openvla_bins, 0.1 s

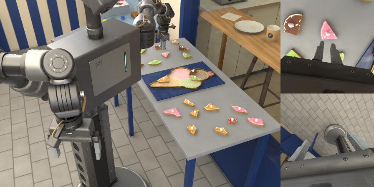R -181 174 868, 2 80 60, -100 -2 7, 110. L 160 -324 2103, 3 80 60, 32 56 -76, 20. Base. Camera 1945, -3 -79 -61

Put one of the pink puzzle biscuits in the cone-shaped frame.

128 128 128 128 128 128 255 128 128 128 128 128 128 46 128 128 128
